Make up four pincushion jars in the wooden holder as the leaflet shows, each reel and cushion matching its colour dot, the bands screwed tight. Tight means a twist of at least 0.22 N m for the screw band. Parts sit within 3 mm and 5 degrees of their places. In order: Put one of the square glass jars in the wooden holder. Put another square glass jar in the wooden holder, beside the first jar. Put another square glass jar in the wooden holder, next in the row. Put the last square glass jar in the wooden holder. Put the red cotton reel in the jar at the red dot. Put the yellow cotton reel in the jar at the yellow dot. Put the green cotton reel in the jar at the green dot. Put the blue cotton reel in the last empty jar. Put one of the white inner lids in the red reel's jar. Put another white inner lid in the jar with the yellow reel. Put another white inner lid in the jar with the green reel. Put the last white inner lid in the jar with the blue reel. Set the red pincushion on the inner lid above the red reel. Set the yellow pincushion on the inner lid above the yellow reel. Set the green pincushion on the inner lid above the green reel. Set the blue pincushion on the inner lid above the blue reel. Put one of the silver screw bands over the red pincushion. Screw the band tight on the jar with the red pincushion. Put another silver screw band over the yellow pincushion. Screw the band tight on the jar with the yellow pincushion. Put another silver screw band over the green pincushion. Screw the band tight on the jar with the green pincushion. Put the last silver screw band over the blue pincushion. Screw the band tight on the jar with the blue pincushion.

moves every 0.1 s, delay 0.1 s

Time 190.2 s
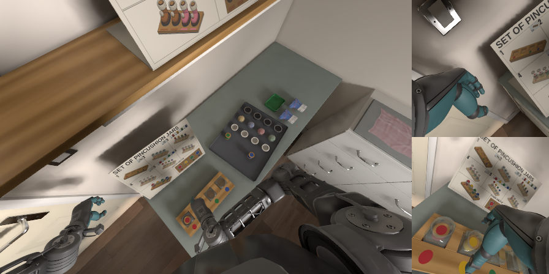C569 R493693229500600500442500582069t515488623i515601625m507543574r490540566e584638260 L392664233500600500558500418029t515475624i524431625m506431626r490460566e377537180 E481569

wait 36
R501499501t501503501i499500500
R504495510t500516501i499489500
R509492521i500489500e512491515
R516492535t500512500i501490499e521484522
R520494544t500511500i500490500e529478525
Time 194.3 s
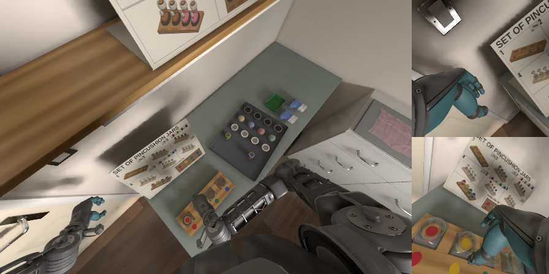C569 R496691235500600500442500582049t515503624i515590625m507543574r490540566e587636263 L392664233500600500558500418029t515475624i524431625m506431626r490460566e378537180 E481569

R522496549t500504500i500498500e532473524
R522497551t500507500i500495500e533471521
R522498551t500504500i500496500e532470518
R523499551i500495500e530469515
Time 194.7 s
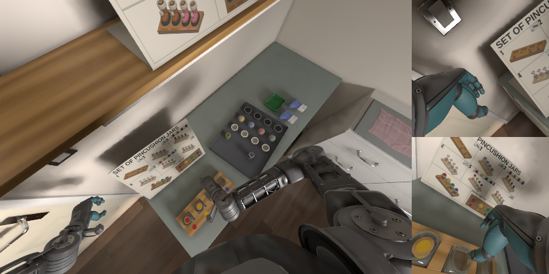C568 R506689256500600500442500582038t515511624i515583625m507543574r490540566e601625273 L392664233500600500558500418029t515475624i524431625m506431626r490460566e378537180 E481569

R522499550t500503500i500496500e528470512
R522499551500501500500t500503500i500497500e526471509
R523500550t500504500i500495500e524472506
R523500551t500502500i500499500e521472504
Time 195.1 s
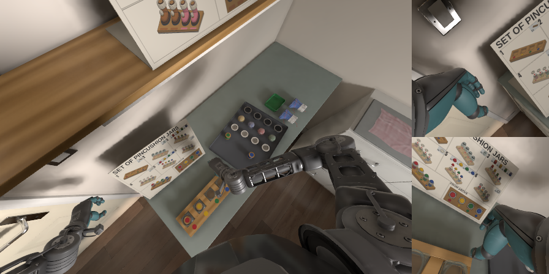C569 R515689278500600500443500582031t515515624i515578625m507543574r490540566e613612278 L392664233500600500558500418029t515475624i524431625m506431626r490460566e378537180 E481569

R522500550e518474504
R522499551
R522500551
R522500550
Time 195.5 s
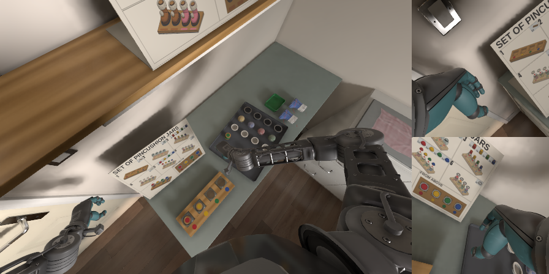C568 R525689300500600500443500582029t515516624i515578625m507543574r490540566e621601280 L392664233500600500558500418029t515475624i524431625m506431626r490460566e378537180 E481569

R522502550
R523504550
R521507546e500490506
R518510540e496494507
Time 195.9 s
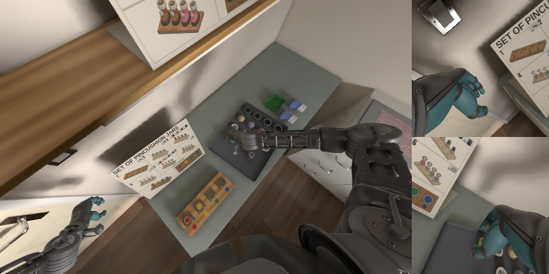C568 R535691322501600500443501582029t515516624i515578625m507543574r490540566e625595281 L392664233500600500558500418029t515475624i524431625m506431626r490460566e378537180 E481569

R512512528e495499505
R507513515
R502509506
R501503502
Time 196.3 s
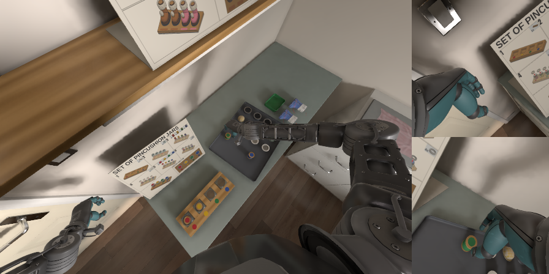C568 R540696332501600499442501582029t515516624i515578625m507543574r490540566e622594283 L392664233500600500558500418029t515475624i524431625m506431626r490460566e378537180 E481569

hold
hold
hold
R499507500
R499515500
